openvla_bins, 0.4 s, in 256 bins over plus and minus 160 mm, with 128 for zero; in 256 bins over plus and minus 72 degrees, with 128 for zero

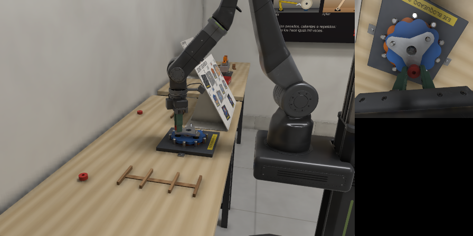R 4 33 1104, 0 93 36, 23 35 -91, 26. Base. Camera 494, 0 -94 -35

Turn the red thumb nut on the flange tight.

128 128 128 128 125 127 86 128 128 128
